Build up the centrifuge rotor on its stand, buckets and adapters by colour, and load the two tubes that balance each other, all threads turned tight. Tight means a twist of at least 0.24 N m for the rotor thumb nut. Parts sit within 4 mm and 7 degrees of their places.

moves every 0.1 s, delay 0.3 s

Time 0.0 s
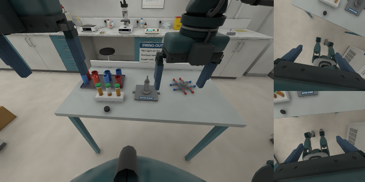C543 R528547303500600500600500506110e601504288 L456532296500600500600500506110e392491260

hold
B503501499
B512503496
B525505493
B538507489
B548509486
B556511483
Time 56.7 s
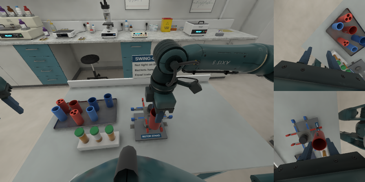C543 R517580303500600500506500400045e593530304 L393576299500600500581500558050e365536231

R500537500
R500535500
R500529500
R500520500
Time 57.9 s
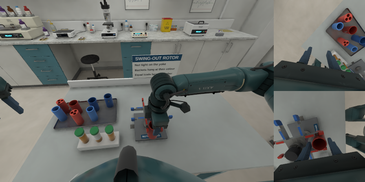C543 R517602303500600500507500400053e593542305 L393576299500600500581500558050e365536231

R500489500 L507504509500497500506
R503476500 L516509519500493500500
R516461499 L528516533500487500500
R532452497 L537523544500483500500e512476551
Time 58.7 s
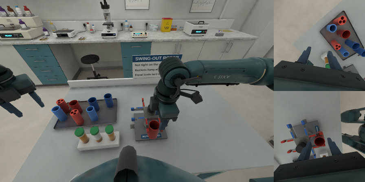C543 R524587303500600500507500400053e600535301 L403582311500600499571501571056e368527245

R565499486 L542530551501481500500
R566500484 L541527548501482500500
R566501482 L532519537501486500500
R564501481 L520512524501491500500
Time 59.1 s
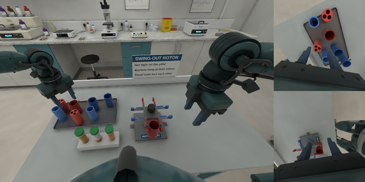C543 R546576299499600500507500400053e621533278 L419594330500600499552501586056e381522272

R559501481 L508505511
R552500483e501513438 L502501504
R535500489e499511463 Le500497499
R517500495
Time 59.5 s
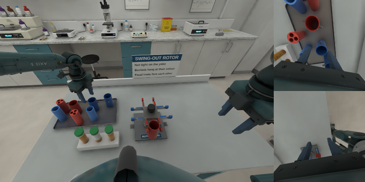C543 R576576292499600500507500400053e633539246 L434604348500600499530501595056e395526288

R506500499 L500500501
L500501500500499500500
L500500500
hold
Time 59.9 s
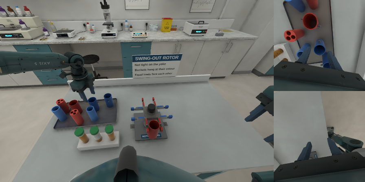C543 R592575287499600500507500400053e634543228 L435604349500600500529500596056e396526289

hold
L502506500
L505512500
L505517500
L502517500
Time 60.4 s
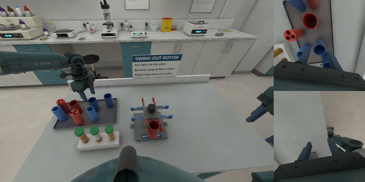C543 R592576287500600500507500400053e634543227 L435604349500600500529500596056e396526289

L500513500
L500508500
L500503500
hold
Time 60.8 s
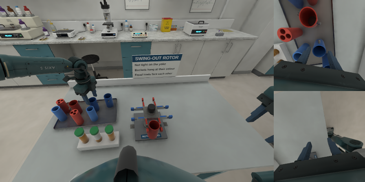C543 R592576287500600500507500400053e634543227 L437610349500600500529500596056e397529290

hold
L500500500500500500483
hold
hold
hold
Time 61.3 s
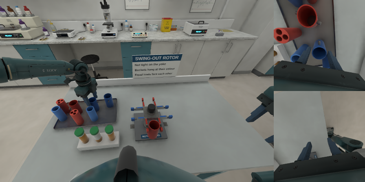C543 R592576287500600500507500400053e634543228 L437612349500600500529500596056e398530291

hold
L500500500500500500493
L500494500500500500504
L500483500
L500468500
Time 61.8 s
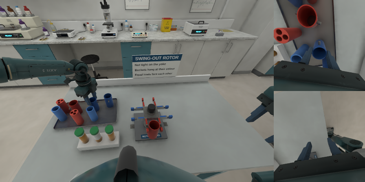C543 R592576287500600500507500400053e634543228 L437612349500600500529500596045e398530291

L501455499
L503447499500501500500e499475492
L506444498500503500500e502473493
L519445495500509500500e507475496
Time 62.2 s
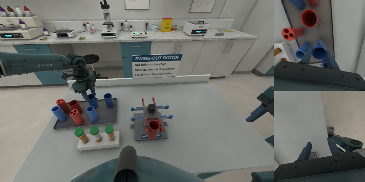C543 R592576287500600500507500400053e634543227 L437606349500600500529500596045e397527289

L538446491500516500500e515476501
L554454487500523500500e524478507
L562468484500526500500e529483511
L564483483500528500500e532489514
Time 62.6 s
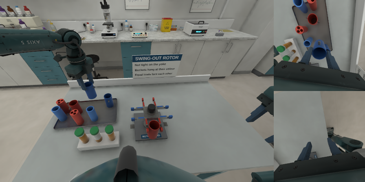C543 R592576287500600500507500400053e634543228 L442581347500600500537500593045e397516287

L564494483500528500500e535494516
L565499484500528500500e538498516
R500501500 L566500483499528499500e542500515
L565499484499528499500e545500513
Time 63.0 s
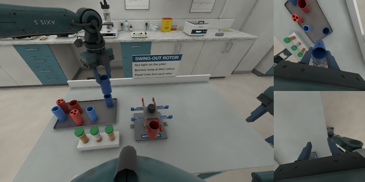C543 R592576287500600500507500400053e634543228 L468569341500600500569500572045e409509291

L565500483500528500500
L564500484501527500500
L565500483500528500500
L563500484500527499500
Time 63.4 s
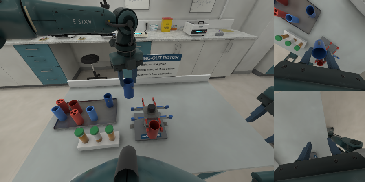C543 R592576287500600500507500400053e634543228 L492569334500600499590500543045e426508297

L562500484500526499500
L550505487500522500500
L534516491500515500500
L517524496501508500500
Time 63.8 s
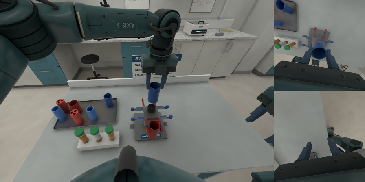C543 R592576287500600500507500400053e634543228 L518569327500600500600500505045e448511300

L506526499
L501520500e500507502
L499510500e499501501
hold
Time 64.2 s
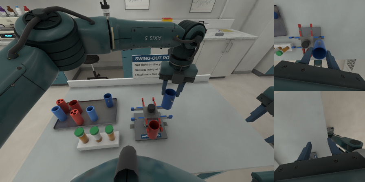C543 R592576287500600500507500400053e634543228 L534576323500600500598500481045e463516299

hold
hold
hold
hold
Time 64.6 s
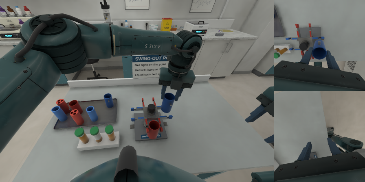C543 R592576287500600500507500400053e634543227 L534580323500600500598500481045e463518300

hold
L503501499
L505505497500499500500
L504516497
L501527499
L500533500
L500534500
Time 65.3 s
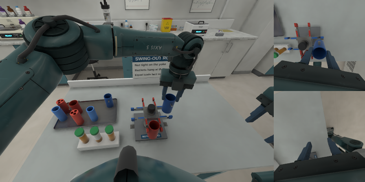C543 R592576287500600500507500400053e634543227 L535581322500600500598500481045e464519299

L500530500
L500524500
L500516500
L499509500
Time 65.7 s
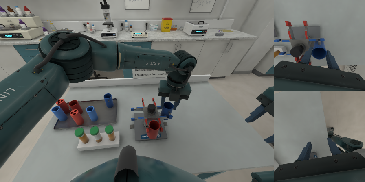C543 R592576287500600500507500400053e634543227 L536595322500600500598500482045e465525301

L500504500
L500502500500500500510
L500500500500500500508
hold
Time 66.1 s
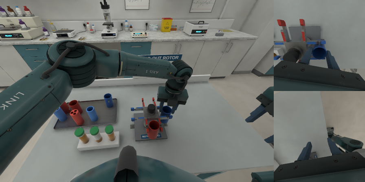C543 R592576287500600500507500400053e634543227 L536601322500600500598500482045e465529302

hold
hold
hold
L500489500
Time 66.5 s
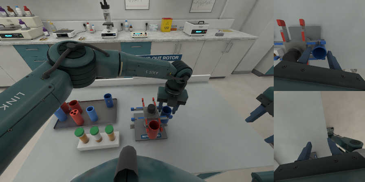C543 R592576287500600500507500400053e634543227 L536602322500600500598500482053e465529302

L500477500
L498464501
L494460503500499500503
L479470509499496500500
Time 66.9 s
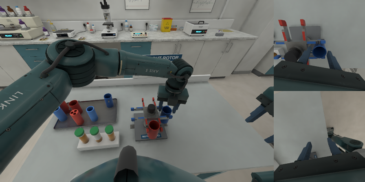C543 R592576287500600500507500400053e634543227 L536599322500600500598500482053e465529301

L463487516499494500500e467488504
L449500523500492500500e456493505
L442508526500490500500e452500505
L439514527500490500500e451504503
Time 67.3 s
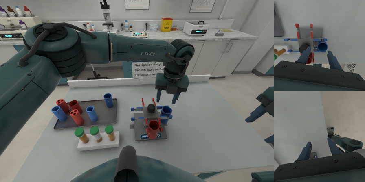C543 R592576287500600500507500400053e633543228 L530586325500600500599500485056e460521301

L439518527500490500500e454507501
L439521526500490500500e457510499
L439523526500490500500e461513498
L438524527499490500500e464513496
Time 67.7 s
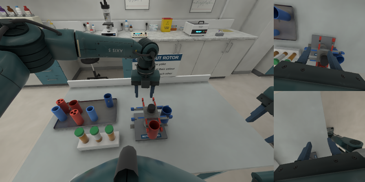C543 R592576287500600500507500400053e634543227 L506589335500600500600500499056e441520303

L440522527500490500500
L440519527500490501500
L443515525500491501500
L456510519500493500500
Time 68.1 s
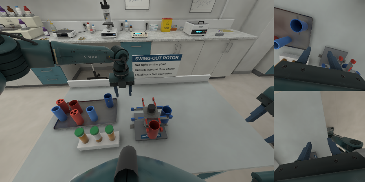C543 R592576287500600500507500400053e634543227 L484597345501600500599499511056e424525302

L471506512500495500500
L487503506
hold
hold
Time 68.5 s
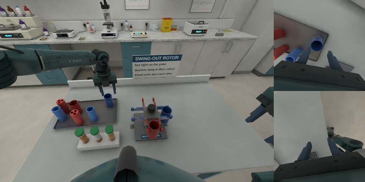C543 R592576287500600500507500400053e634543227 L461604355500600499597500524056e414530300

hold
hold
hold
L500506499501498500500
L500512499
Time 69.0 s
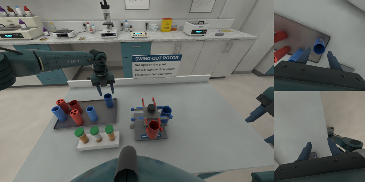C543 R592576287500600500507500400053e634543227 L457605357500600500597500526056e413531299

L500517499500498500500
L500516500
L500513500
L500508500
hold
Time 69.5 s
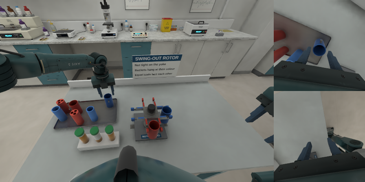C543 R592576287500600500507500400053e634543227 L457608357500600500596500528056e413533300

hold
hold
L500500500500500500483
hold
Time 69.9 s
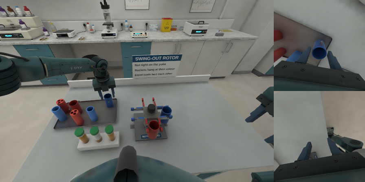C543 R592576287500600500507500400053e634543227 L457613357500600500596500528056e413535300

hold
hold
hold
L500500500500500500493
L500494500500500500504
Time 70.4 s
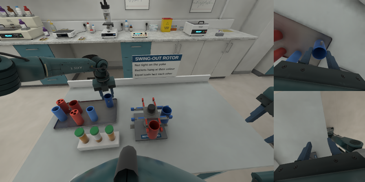C543 R592576287500600500507500400053e634543227 L457613357500600500596500528046e413535300

L500483500
L502468498
L505454496500501500500e498474495
L515447487500502500500e500468494
L529445475500504500500
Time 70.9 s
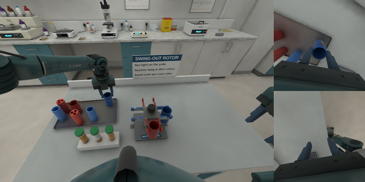C543 R592576287500600500507500400053e634543227 L457609357500600500596500529045e413534300

L541453464500506500500
L547467458499508500500
L550482456499508500500
L550493456500508500500
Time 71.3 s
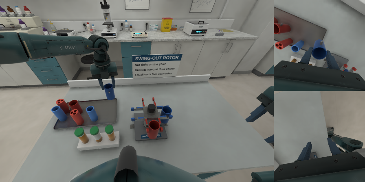C543 R592576287500600500507500400053e634543228 L466587349500600501597500524045e412521297

L548498457500507500500e524489504
L545500460500507500500e526490504
L535500469499505500500e523493503
L520500482499503499500
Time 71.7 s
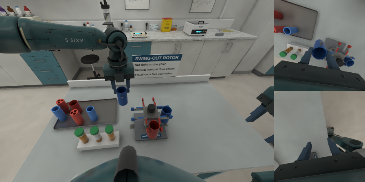C543 R592576287500600500507500400053e634543228 L486580331500600501599500513045e418514297

L509500493
hold
L501500500500500500500
hold
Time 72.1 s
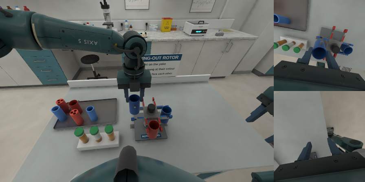C543 R592576287500600500507500400053e634543228 L498580320500600500600500507045e427511298

hold
hold
hold
hold
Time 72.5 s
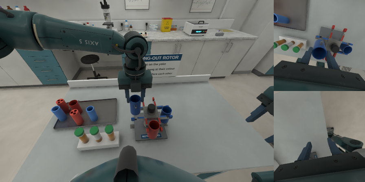C543 R592576287500600500507500400053e634543228 L499580320500600500600500507045e428511298

L499509500
L499521500
L499532500
L500537500
L500535500
L500529500
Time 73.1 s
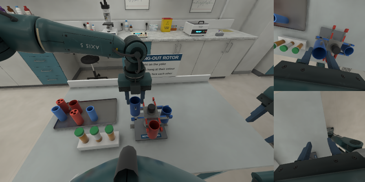C543 R592576287500600500507500400053e634543228 L499584320500600500600500507045e428513299

L500520500
L500512500e503502501
Le503498500
L500501500501500500510
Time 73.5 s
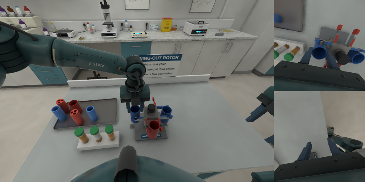C543 R592576287500600500507500400053e634543228 L499598320500600500600500507045e429520302

L500500499500500500508
hold
hold
L500500500
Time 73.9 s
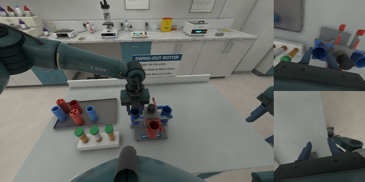C543 R592576287500600500507500400053e634543228 L499601320500600500600500507045e430521302

hold
hold
hold
L500491500
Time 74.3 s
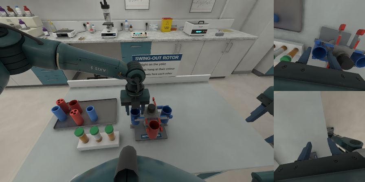C543 R592576287500600500507500400053e634543228 L499601319500600500600500507053e430521302

L500483500
L498483501500498500500
L494490502500495500503
L479496506500484500500
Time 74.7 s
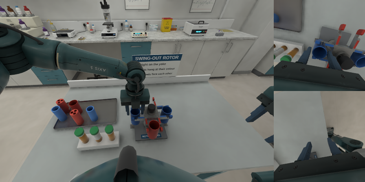C543 R592576287500600500507500400053e634543228 L499600319500600500600500507053e429520302

L462499510500471500500
L449500513500460500500
L442500515500454500500
L439500516500452500500e460494480
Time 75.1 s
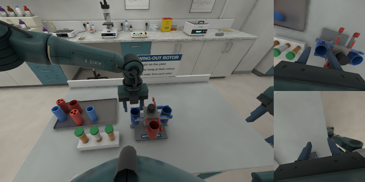C543 R592576287500600500507500400053e634543228 L497595320500600500599500513056e426517300

L439501516500452500500e464494479
L439502516500452500500
L439504516500452501500
L439507517500452501500
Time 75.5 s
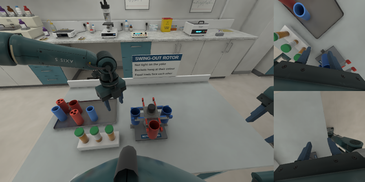C543 R592576287500600500507500400053e634543228 L472595327501600500570500572056e409516294

L440509516500453500500e472514482
L439512516500452500500e474517483
L439515516500452500500e478520485
L443513515500455501500e483519488
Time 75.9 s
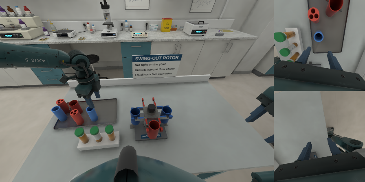C543 R592576287500600500507500400053e634543227 L447597334500600500507500600056e395516285

L450510513500461501500
L466506509500473501500
L482504505501486501500
L494502502501495500500
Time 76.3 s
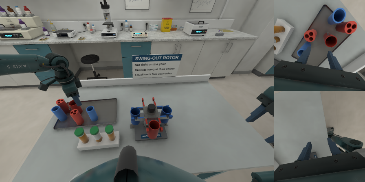C543 R592576287500600500507500400053e634543228 L422602341501600500442501582056e386524278

L499501500500499500500
hold
hold
hold
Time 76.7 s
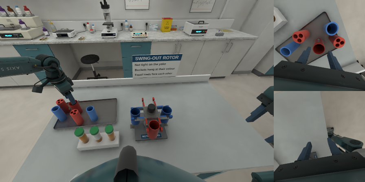C543 R592576287500600500507500400053e634543228 L412604343500600500423500564056e383526277

L502506501500501500500
L503512501
L502516500500501500500
L500516500
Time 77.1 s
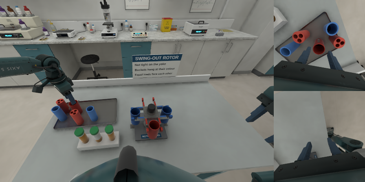C543 R592576287500600500507500400053e634543228 L412605343500600500423500564056e384526277

L499513500
L500508500
L500504500
hold
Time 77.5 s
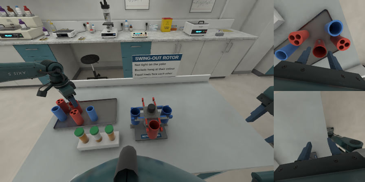C543 R592576287500600500507500400053e634543228 L413611343500600500424500565056e384529279

hold
hold
L500500500500500500483
hold
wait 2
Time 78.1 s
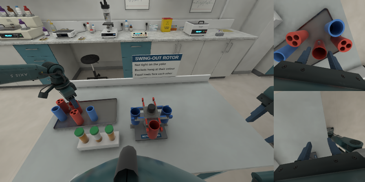C543 R592576287500600500507500400053e634543228 L412612343500600500424500565056e385530279

hold
hold
L500494500500500500493
L501483500500500500504
L503468500500501500500
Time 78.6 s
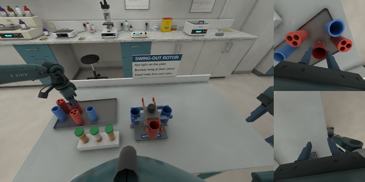C543 R592576287500600500507500400053e634543228 L412612343500600500424500565045e385530279

L507455499500502500500
L520447499500506500500e505475498
L539444499500511500500
L555453499500516500500
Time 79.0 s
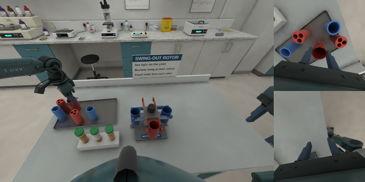C543 R592576287500600500507500400053e634543228 L413606343500600500424500565045e384527278

L563467498500518500500
L566481498500520500500
L567492498500520500500e534490524
L567499498500519500500e538493525
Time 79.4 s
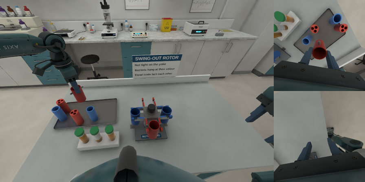C543 R592576287500600500507500400053e634543228 L430583343500600500437500578045e388518279

L567501498500519500500e541496524
L567500498500520499500e543499523
L567500498500520499500
L566499498500519500500
